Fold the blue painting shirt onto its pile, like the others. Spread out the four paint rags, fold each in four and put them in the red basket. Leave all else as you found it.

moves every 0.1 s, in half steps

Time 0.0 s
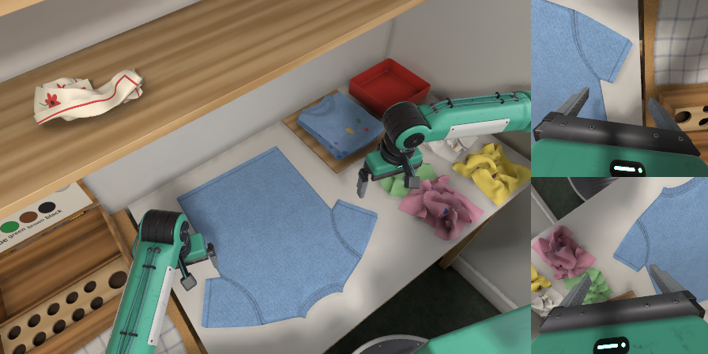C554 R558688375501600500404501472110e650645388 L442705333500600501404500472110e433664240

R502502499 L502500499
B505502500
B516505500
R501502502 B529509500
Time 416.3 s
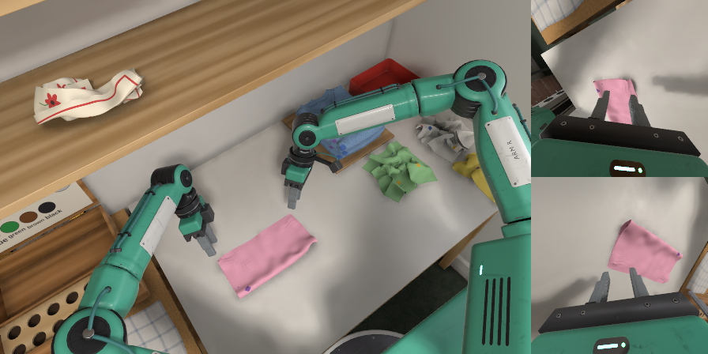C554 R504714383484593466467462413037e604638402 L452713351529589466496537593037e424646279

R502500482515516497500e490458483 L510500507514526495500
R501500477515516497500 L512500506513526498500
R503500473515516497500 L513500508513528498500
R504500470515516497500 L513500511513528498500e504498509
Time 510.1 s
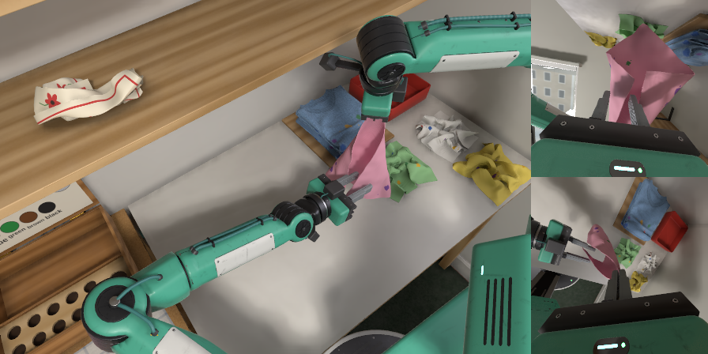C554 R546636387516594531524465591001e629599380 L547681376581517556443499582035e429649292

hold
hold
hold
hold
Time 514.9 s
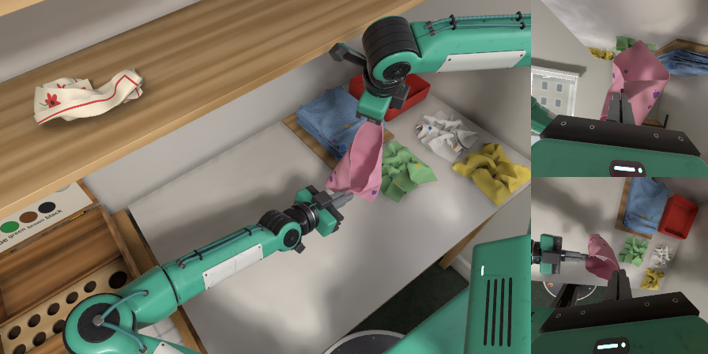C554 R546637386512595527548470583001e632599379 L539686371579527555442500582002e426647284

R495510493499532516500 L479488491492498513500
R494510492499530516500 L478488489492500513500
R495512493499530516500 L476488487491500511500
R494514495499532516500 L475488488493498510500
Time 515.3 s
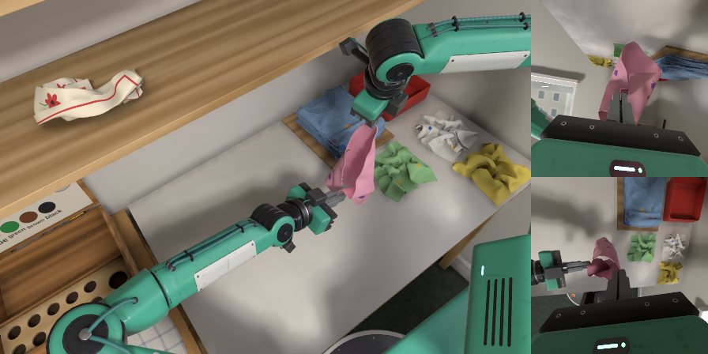C554 R545640385506597524571479567001e634599379 L533683369575539554442500581002e425640279

R493514493499532516500e505496494 L474486487493498510500
R494514492499530516500e507494493 L472488485494498512500
R493512490499530516500 L471488486495498513500
R490514490495530518500 L468488486496498515500
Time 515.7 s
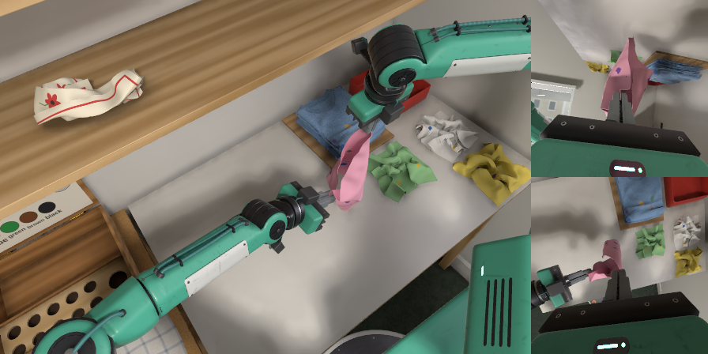C554 R543643383500597522586489549001e636598378 L526680366570548553441498580002e425635273

R487516492492528520500 L465490485497498517500
R483518490491526519500 L464490484498498518500
R482518488491526519500e504502502 L463488482498498518500
R478518486491528521500e504502499 L461488479498498518500
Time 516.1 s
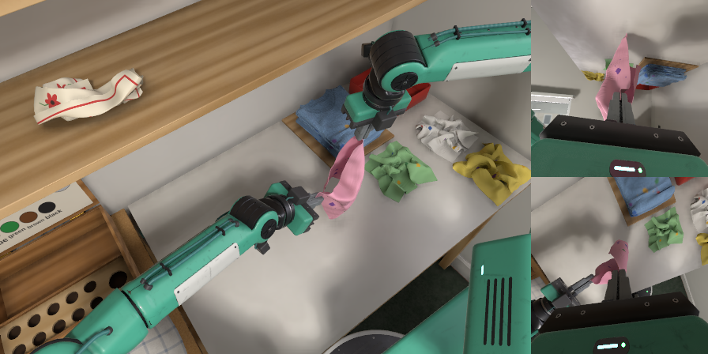C554 R539646382490598517595504531001e637600379 L518678363562557553440492580002e424630265

R477518485491528521500 L458490476499498520500
R475520486491528519500 L454490476499498520500
R474520487491526519500 L453488479498498518500
R472520488491526519500 L453490479498498518500e498488460
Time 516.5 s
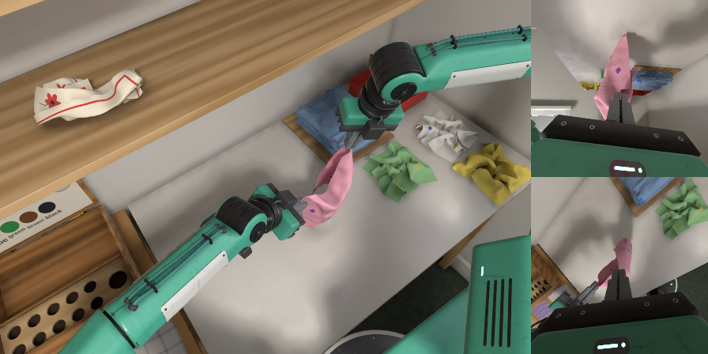C554 R534650379480597514598518513001e638601379 L509675359554565553441485579002e424628256

R472520488491528521500 L452490477498498518500e500486458
R472520488491528521500 L452490477498498518500
R472522488491526521500e494496499 L449490480501498519500
R470522492491526519500 L447492481501498519500
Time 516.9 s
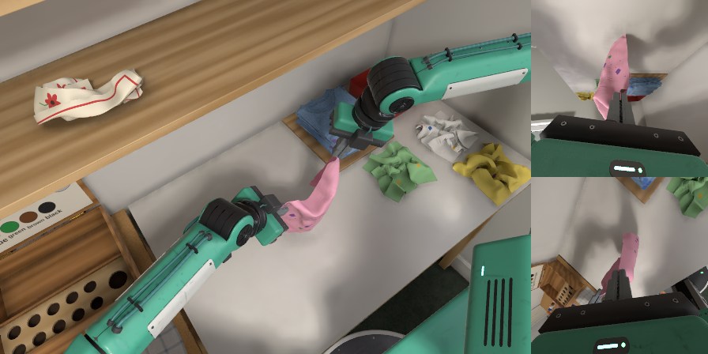C554 R526655377467594513593534489001e638601379 L497673354543572554442476578002e423626247

R470520492491526519500 L447494481498496518500
R468520493489524522500 L445494485499494523500
R469520498486522525500 L441494490501494526500e508484473
R465520505486520525500 L439492497504492529500
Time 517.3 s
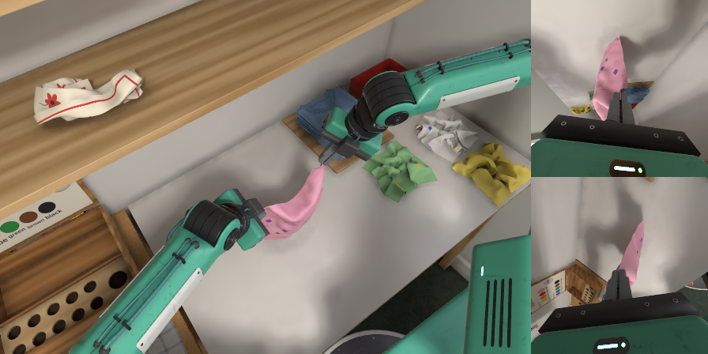C554 R520658376456589512585545472001e637601380 L486671352530578555444468576002e424625240

R458520513486520525500 L433492503504490529500
R449520519484518526500e482512513 L427494508504490529500
R446522524484518526500 L422494511504490529500
R445520529484518526500 L420492515505490531500e508486494
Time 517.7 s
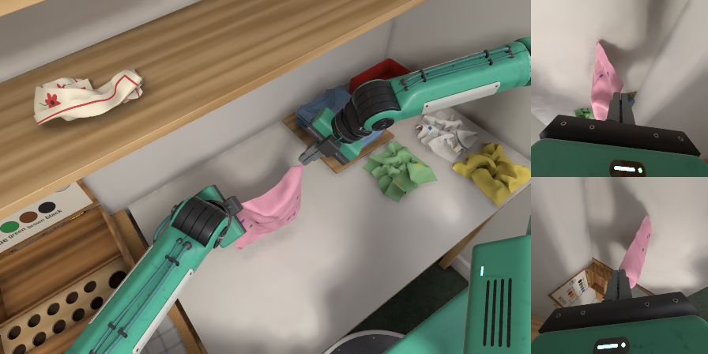C554 R508663381440580509568556453001e633604383 L468669354507580559448452571002e425623237

R443520533484518526500 L419494518505490531500e509482499
R444518535486518525500 L421494519505492528500e507488503
R447518533488516521500 L427494518503492525500
R458514524490514517500 L440496513502494520500
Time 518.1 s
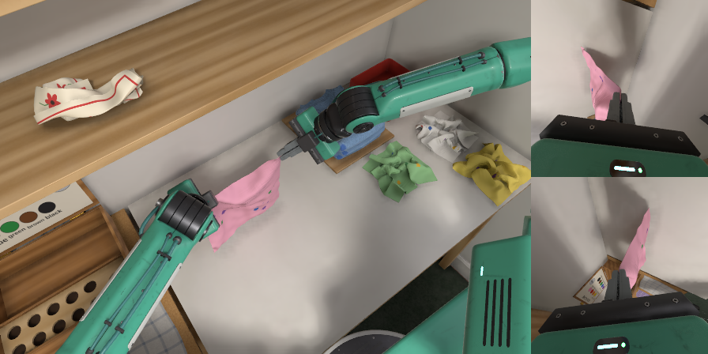C554 R496667388429570510552561440001e627607386 L451668358488578561454441566002e426621237

R472510520493510515500 L460498509503494515500
R489504508 L481498504
R500502503
hold
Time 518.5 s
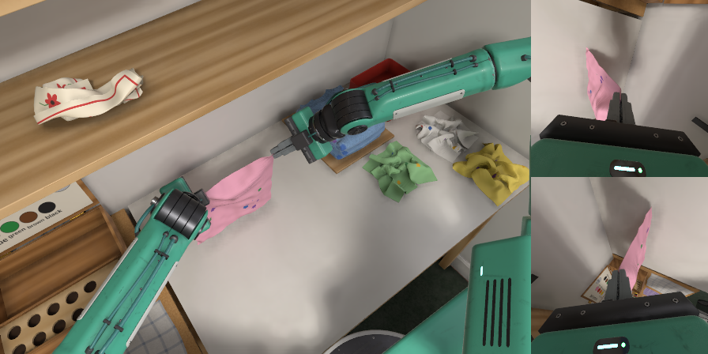C554 R493668390426567510547562437001e624607387 L447668359483577562455438565002e426621237

hold
hold
hold
R503504498 L503502498
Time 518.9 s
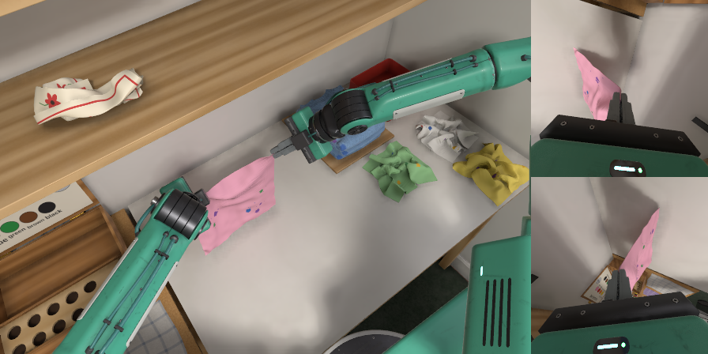C554 R493668390426567510547562437001e624607387 L447668359483577562455438565002e426621237

R507512493496502498500 L507510493497500500500
R512522486495504496500e495494496 L508520484493500497500e491514501
R520534476491506494500e495490493 L513530474491500494500e486528498
R525542465489506491500e498494497 L518538463489500491500
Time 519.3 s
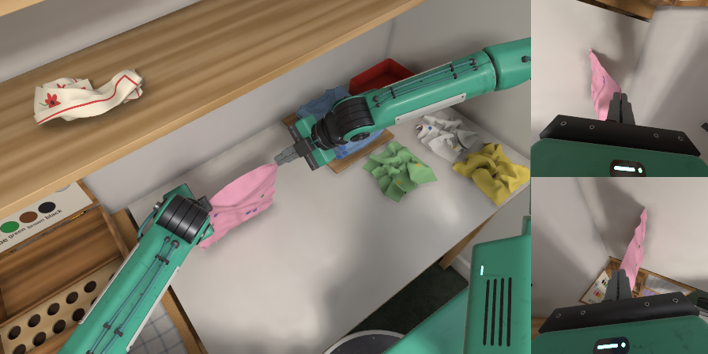C554 R496673387429570509547557432001e624606386 L449672355486580558453443568002e424624236

R532544458486502490500e503500500 L528542456486500490500
R537542452486500490500e508502501 L535540449486500490500
R541540447485500489500e508504501 L538540446486500490500
R541538444486500488500e507504503 L540538445486500490500
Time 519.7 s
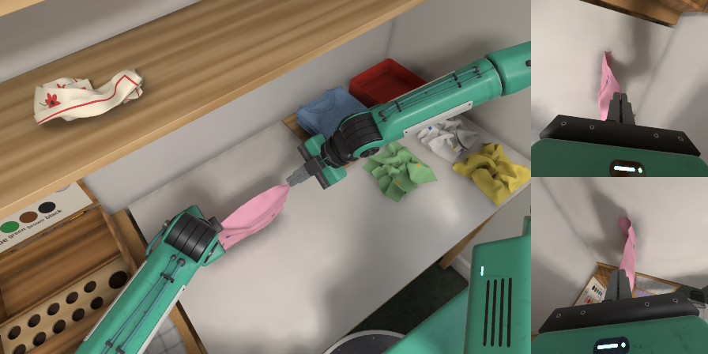C554 R503682377435576502550545427001e625605386 L456681344491587549450454573002e423627233

R540540445486500488500 L538538446483500490500
R538540446487502489500 L538538446485502489500
R538542446489502488500 L539540448486502490500
R538540446489500488500e494496495 L538540446487500492500
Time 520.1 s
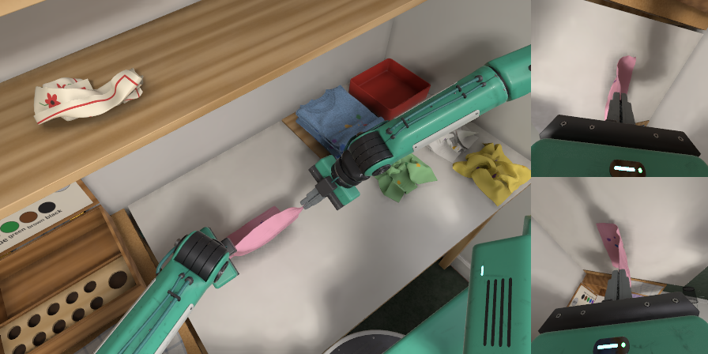C554 R511690365441581496553534423001e625605385 L464689333498592540447465578002e422630229

R536540447489500488500 L538542446487500492500
R537542449489502488500 L537542449486500490500
R537544449489502488500 L536544450486500490500e490530497
R536544450489500488500 L534544451487500492500
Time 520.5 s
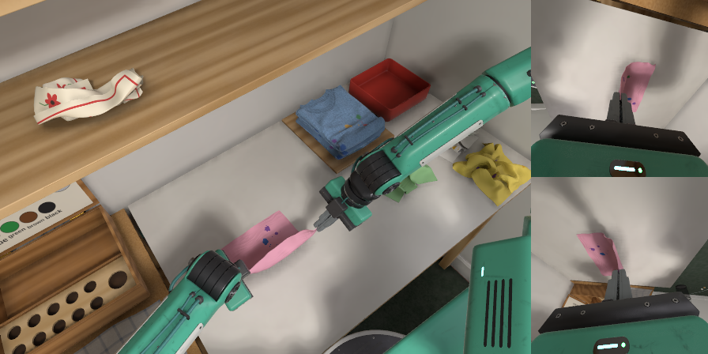C554 R518699355448585490555523420001e623603384 L471698322504595531445476580002e421635227

R533544452490500490500 L534544454489500491500
R530542456490500490500 L532540458490500493500
R524532468493500493500e490518514 L524532468491500494500
R518524477494500495500e498524518 L518522477493500497500
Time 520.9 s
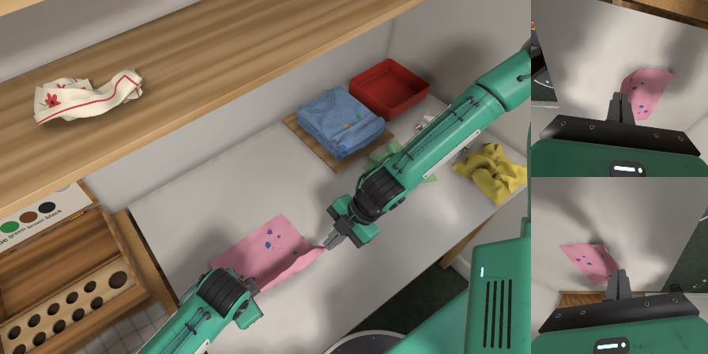C554 R524706346454587484556515419001e619604385 L476706314509597524444485582002e419640225

R511514487e500516514 L511512487496500498500
Re502508506
hold
hold
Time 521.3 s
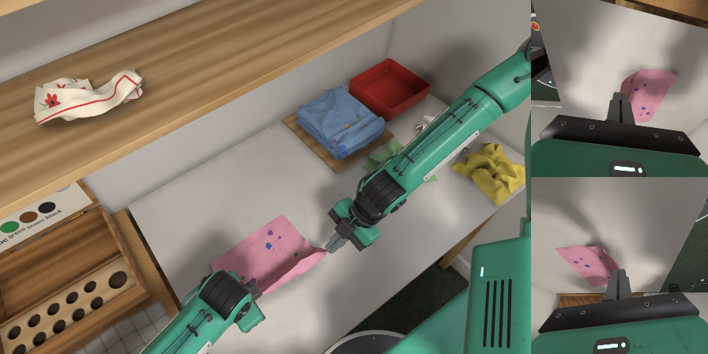C554 R524707346455587483556514418001e619606386 L477707313509597523444486582002e419640225

hold
R498500504496502498500 L498500504496500498500
R493498510493504493500 L493498507491500494500
R485498518487506489500 L488496511486500490500
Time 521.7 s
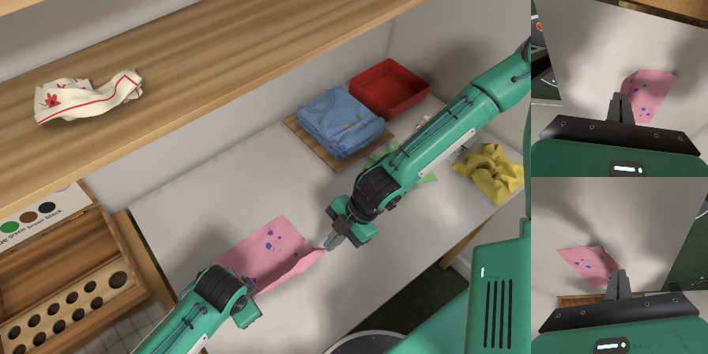C554 R523707347456588482555510417001e619608388 L476706314511597520444489582002e419640226

R481498521481508487500 L483496514481500487500
R477500526480510485500 L479498519480500485500e501482533
R475502530478510483500 L477502523479500488500e500484542
R473506531480512482500 L475506527480500489500e498490546
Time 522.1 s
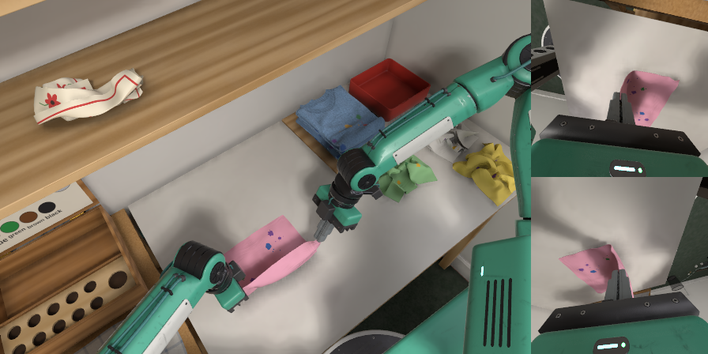C554 R518707352465589472550492414001e618619395 L471706318521598506444507582002e419637233

R473512534482516481500 L475514527483500490500e499496547
R472518537482516481500 L475518530484500492500
R472520537482516481500 L475520530484500492500
R472522537483516480500e461530511 L476522532484500492500
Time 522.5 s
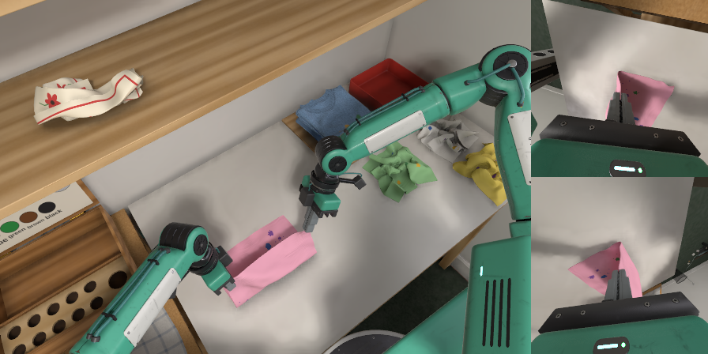C554 R511710361475589461535471411001e612627399 L465709326529595492445523580002e419637243

R474524536483516480500e460530509 L478524531484500492500
R474526536485514482500e463546514 L476526529484500492500
R475528537485514482500e464558515 L478528531484500492500
R477530536485514482500e462556512 L478530531484500492500
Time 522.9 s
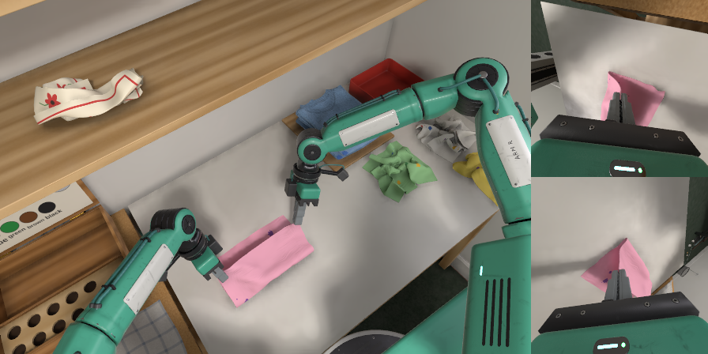C554 R506715368482587454522458412001e604637402 L460714332534592482447535577002e419639254

R478532535486514480500e463556509 L479532529484502492500e502530558
R477534533486514480500e463560509 L482534527484502492500e500542556
R479538532485514482500e462558505 L483536524483500493500
R481536528487512485500e465556503 L485536523484502494500
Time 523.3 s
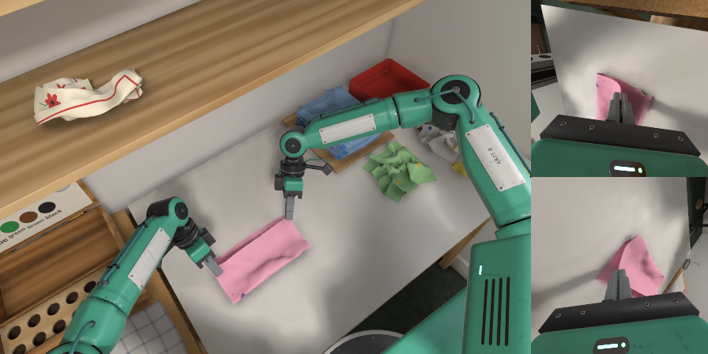C554 R500723376491583445504445417001e596649403 L455722339541586469451549572002e419646266

R485534523488512486500e472558502 L487534519487502495500
R488528518490510490500e476544500 L490528514490502497500
R494520512495506493500e482526498 L494520509493500497500
R496510505498504497500
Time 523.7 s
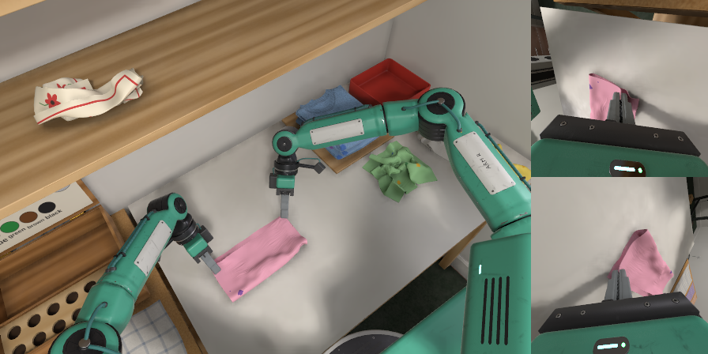C554 R497728380493580440495440420001e591658403 L453728342543582463453555569002e421650274

L500504500498500501500
R502502499 L502500499
hold
R502502499500500500510 L502500499500500500510
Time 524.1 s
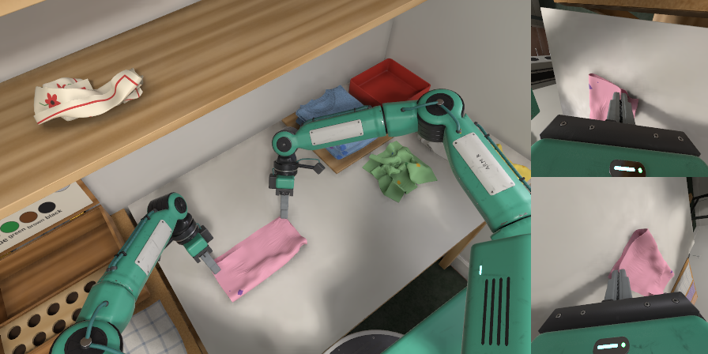C554 R497729380493580440495440420003e591658403 L453728342542583462453555569003e421651275

R502500499500500500506 L502500499500500500506
R503500500500500500505 L502500499500500500505
R504498502 L501498502
R503492508501500502510 L496490505500500500519
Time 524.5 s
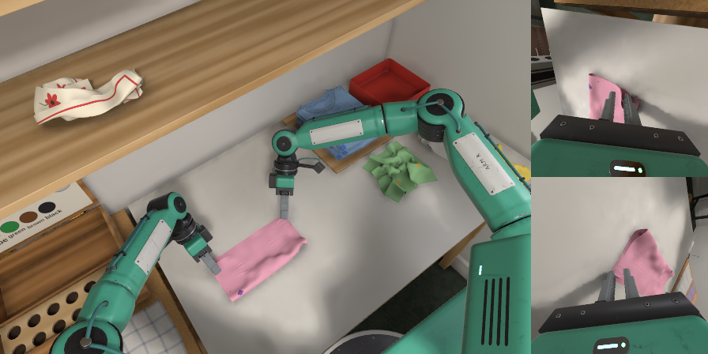C554 R497728380493580440495440420025e591658403 L452727342542582462453556569025e421651275

R504476519 L486472515
R506460533500500500508 L477452523500500500508
R508448531e500476497 L476440522
R505446524e499472496 L483442514502502499500
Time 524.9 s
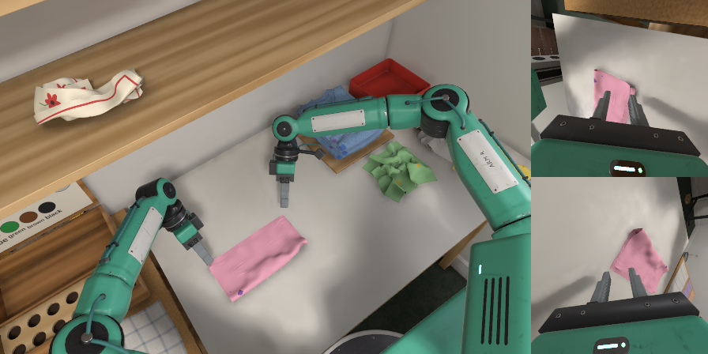C554 R498721386493580440495440420034e592655403 L448718346542582462453556568034e422648276

R504462512506506498500 L492462506506512498500
R502484503512512496500 L497486502512522499500
R502496499515516497500 L500498500512526499500e505494507
R500498497515516497500 L501498502513526498500
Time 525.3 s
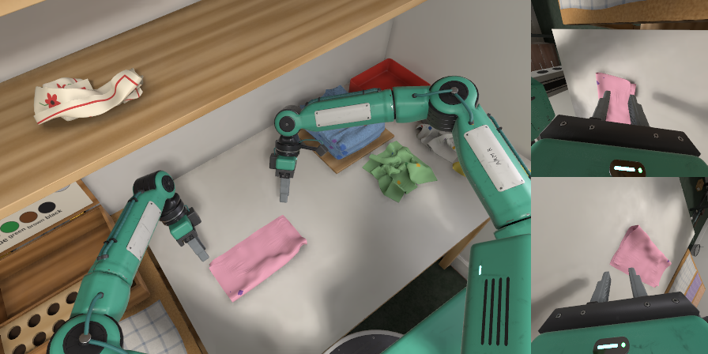C554 R498715387489585448486447416034e594649403 L447713347538585462465551579034e423646276

R502498496513516498500 L504498502513528498500
R501498494515516497503 L504500502513528498503
R501498492515516497500 L505500504513528498500
R501498487515516497500 L505500504516526498500
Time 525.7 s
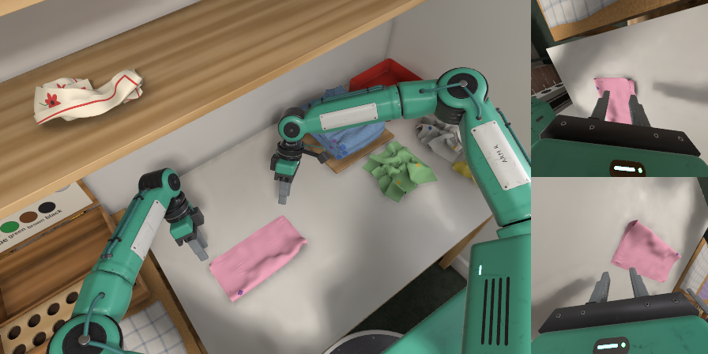C554 R498715386486590459475456414037e596643402 L447713348532588464484542589037e423646276

R501500484515518497500e499462488 L508498504515526497500e502494503
R501498484515518497500e495458486 L508498504513528498500
R503498480513516498500e494460485 L510500507513528498500
R504500478513516498500 L510502507513526498500
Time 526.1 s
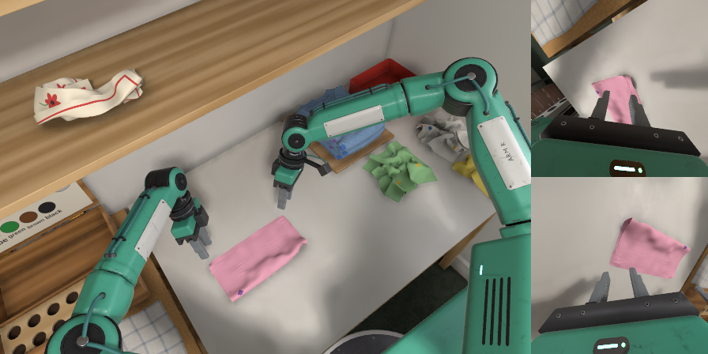C554 R498714383483594470463466413037e596634399 L449713350526591467503533594037e423645276

R503500473515516497500 L511500509513526498500
R502500472515516497500 L511498509514528500500
R503500466515516497500 L515500511516528498500
R503500463515516497500 L515502511515526497500
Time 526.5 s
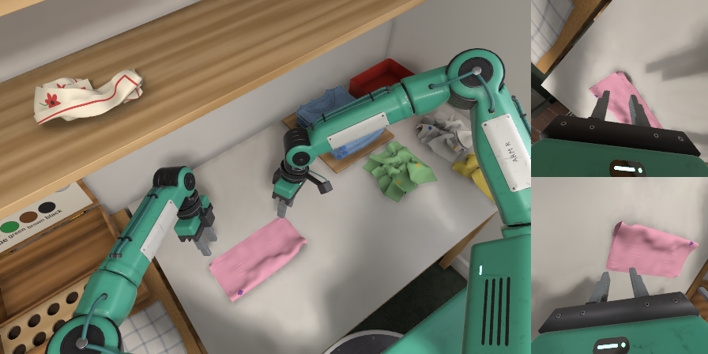C554 R498714376483597483452477415037e594625394 L451712352522594473523522595037e423646276

R502500457514516495500 L518500512513526498500
R502500454514516495503 L519500513513528498503e505496511
R504500450515516497500e463446451 L520502515513528498500
R504500446515516497500e460444443 L522500517513526498500
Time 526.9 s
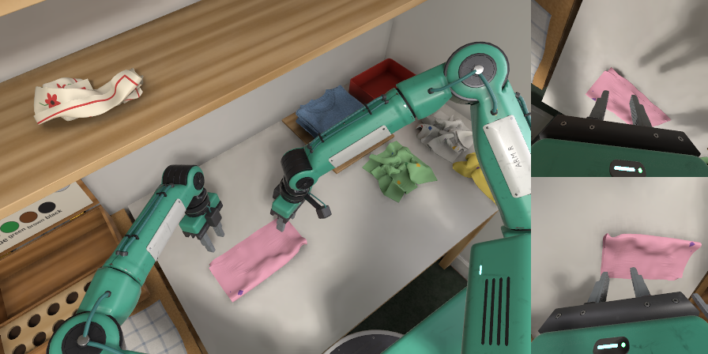C554 R498714367484599496441487420040e587614385 L455713355518596478542513590040e423646277

R502502440513516498500e456448438 L526500516513526498500
R502502437513516498500 L527502518513526498500
R504500436514516495500 L525502519513526498500
R503502439512514496500 L525502519513524498500
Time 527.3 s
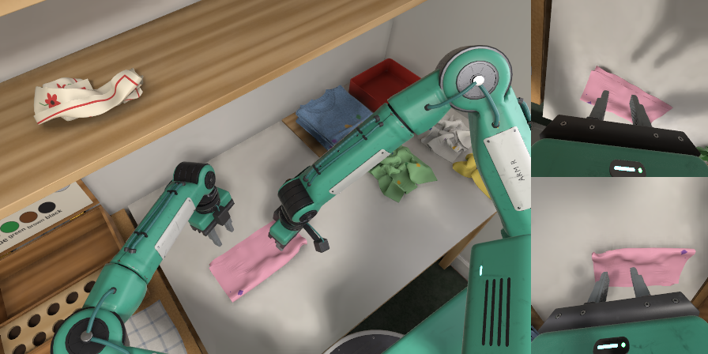C554 R498714353487599508432497427040e577603370 L460713359516597484559504581040e424646279

R503502449509510499500 L522500514510518497500
R503500463507508500500 L517500510507512500500
R503500480
hold
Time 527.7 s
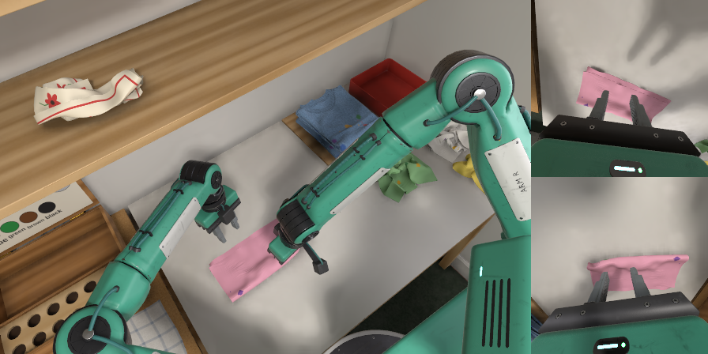C554 R498713347488598513429500430040e572598361 L462712361515598487565500576040e424647281

R502502499 L503502500500500500500
hold
R500502497
R495506496500502500500 L508504501501504502500
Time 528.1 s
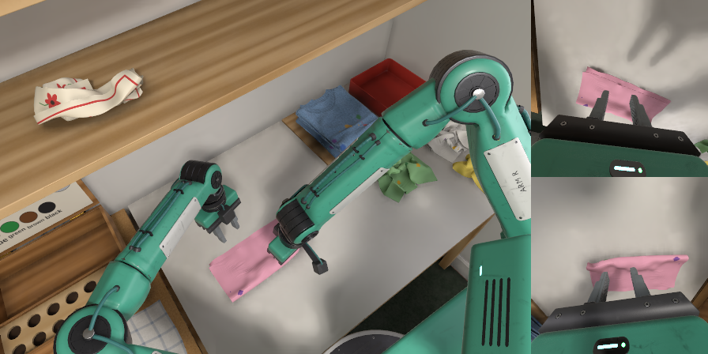C554 R498714347488598513429500430040e572598361 L462713361515598487565500576040e424647281

R485512493500504500500 L517512503502506503500
R474520491500506500500 L526522506504510502500
R469526490500508500500 L530528508505512504500e509500520
R468532489500508500500e464538511 L531532510506514505500
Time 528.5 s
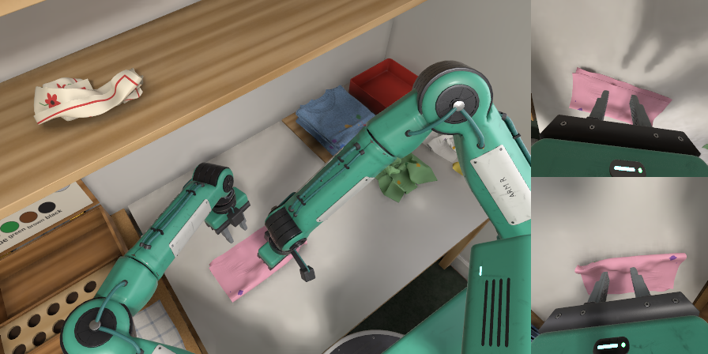C554 R493717345489598513426500433040e566602359 L467717362513599488570499571040e425648284

R471536491500510500500e466548524 L529536509507516507500
R477540495500510500500e470550526 L525542507506516505500
R482540495501510502500e476548525 L516542506506516505500
R492540496501508502500e484548529 L510540503505514507500
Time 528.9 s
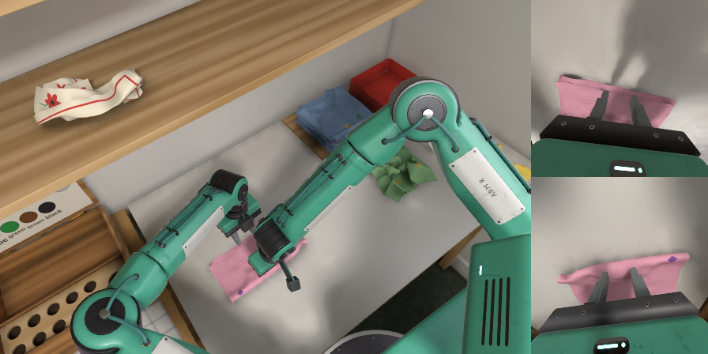C554 R487725344490599514421500439040e559612364 L471725364507599492578499563040e427650287

R498538497e489546530 L507538500503510505500
R502530499500502500500e494538526 L504532499
R502522499e497528520 L502522499
R502512499 L500510500
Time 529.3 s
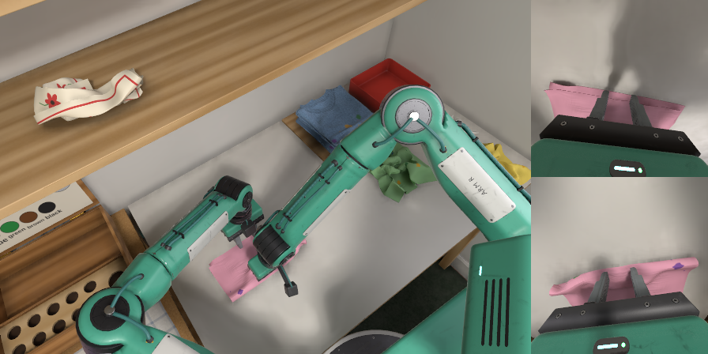C554 R486732343490598514420501441040e557619368 L472731364505600493581500559040e427652289

L502508499
R503508500
R503508500498500501495 L502508499500500500495
hold
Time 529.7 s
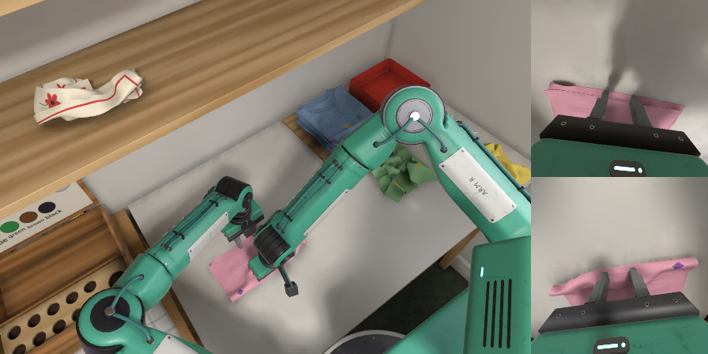C554 R486732343490598514419500441035e557620369 L472731364505600494581500559035e427653289

R503508500500500500500
hold
R502508499500500500495 L499508498500500500495
hold
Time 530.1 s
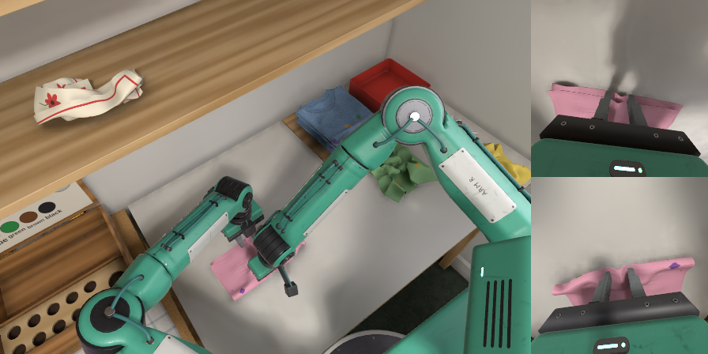C554 R486732343490598514419500441031e557620369 L472731364505600494581500559030e427653289

R503508500500500500494 L502508499500500500495
hold
R504508499500500500495 L502508499498500501494
hold
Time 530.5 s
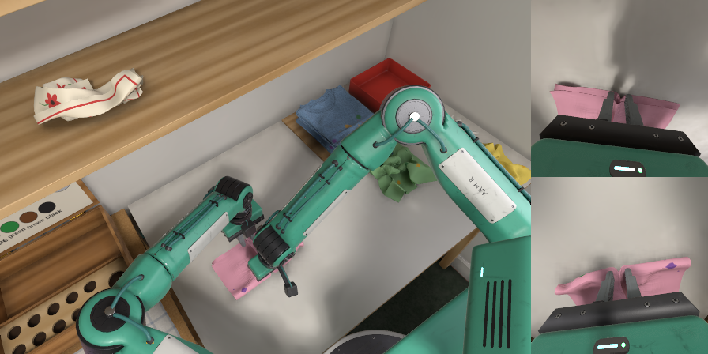C554 R486732343490598514419500441021e557620369 L472731364504600493581500559020e427653289

R504508499500498500494 L502508499500500500494
hold
R503508500500500500492 L499508498500498500492
R503508500498500501492e503508510 L500506500500498500492
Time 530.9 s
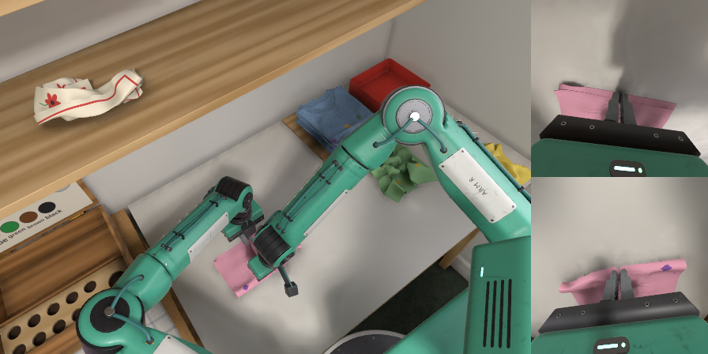C554 R486732343490598515420500441006e557620369 L472731364505600494581500559005e427653289

R504508499498500501495e504514517 L500506500500500500495
Re502514513
hold
hold
hold
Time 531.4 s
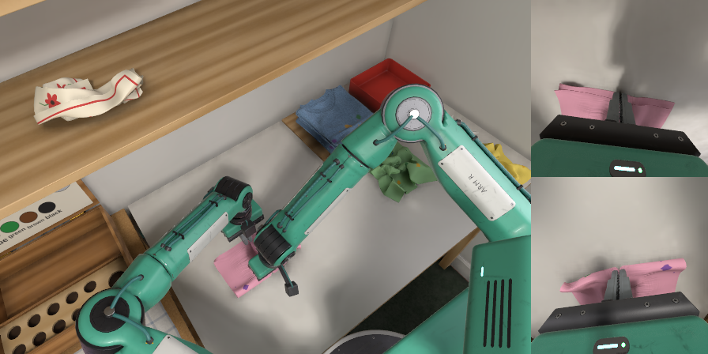C554 R486732343489598514419500441002e558621371 L472731364505600494581500559003e427653289

R503506498e500510507
Re502514513
L500504500
R504504499
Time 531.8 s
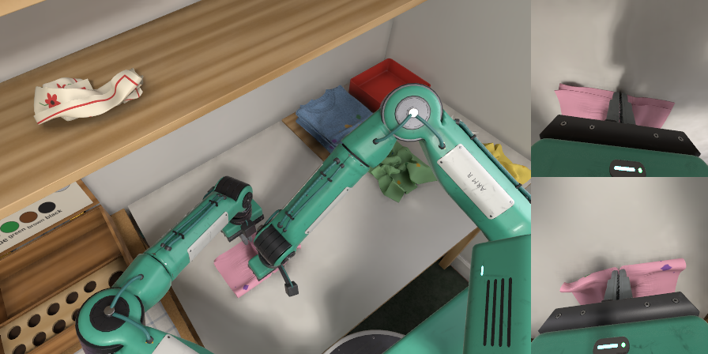C554 R486732343489598514419500441002e558623372 L472731364505600494581500559003e427652289

hold
L502502499
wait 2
R503494498 L500494500
R503482498 L500482500
